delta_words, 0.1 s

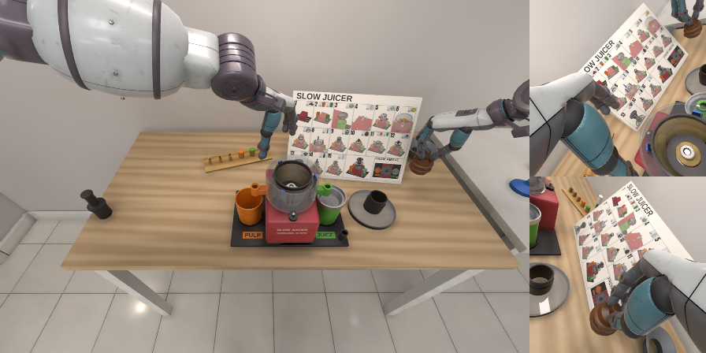R 502 467 516, 0 100 1, -71 0 71, 4, tips 20 44 152, 34 71 155, 8 65 152. L 33 390 487, 1 100 -1, -58 0 -81, 107, tips 21 6 153, 33 -122 155, 9 -121 155. Base. Head 0 48. Camera 642, 0 74 67, 100 0 0

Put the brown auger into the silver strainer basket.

R left 50 up 23 near 13 ccw 2 close 4t503512497i498491497m500498499 L left 14 down 14 away 35 ccw 10 close 1t500500500i500500500m500500500 B500500500 E500500
